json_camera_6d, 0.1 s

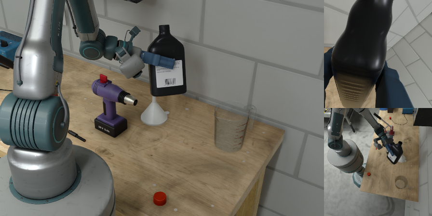R 25 -141 1357, 94 21 27, 23 20 -95, 62. Camera 1846, 1 -82 -57
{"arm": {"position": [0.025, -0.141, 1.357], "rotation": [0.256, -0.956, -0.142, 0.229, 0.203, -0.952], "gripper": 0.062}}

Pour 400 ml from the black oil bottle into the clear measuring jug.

{"arm": {"position": [0.063, -0.106, 1.338], "rotation": [0.257, -0.965, -0.045, 0.173, 0.092, -0.981], "gripper": 0.047}}
